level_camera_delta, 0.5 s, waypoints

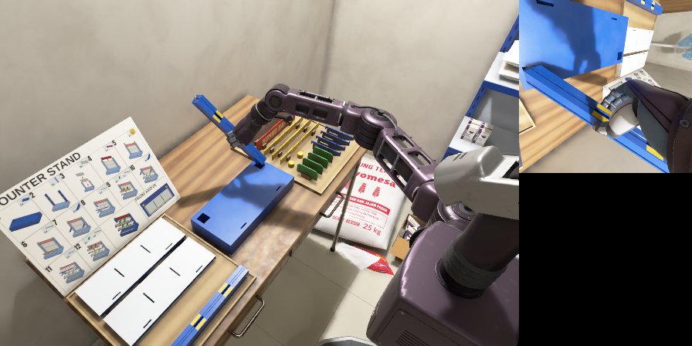R -64 683 819, -50 62 60, -42 44 -80, 23, tips 12 20 104, 18 56 105, 3 56 105, -10 54 103, -23 54 91. Base. Camera 873, 0 72 70, 100 0 0

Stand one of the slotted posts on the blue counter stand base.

R506504500499500515485t499520494i500489497m500497499r500495499l500499501 B500500500
